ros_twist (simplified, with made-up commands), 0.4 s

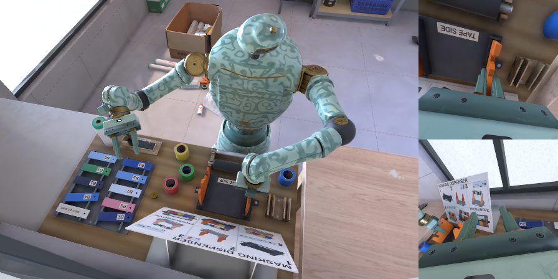R 618 -340 266, 83 48 -30, 46 -88 -13, 50. L 584 76 66, 1 0 -100, 0 100 0, 8. Base. Camera 967 44 956, -55 -16 -82, -24 97 -3

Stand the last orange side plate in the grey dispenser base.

right_twist: {linear: {x: 0.000, y: 0.000, z: 0.000}, angular: {x: 0.00, y: 0.00, z: 0.00}}
right_gripper: {position: 0.050}
left_twist: {linear: {x: 0.000, y: 0.000, z: 0.004}, angular: {x: 0.00, y: -0.01, z: 0.00}}
left_gripper: {position: 0.026}
cmd_vel: {linear: {x: 0.000, y: 0.000}, angular: {z: 0.000}}
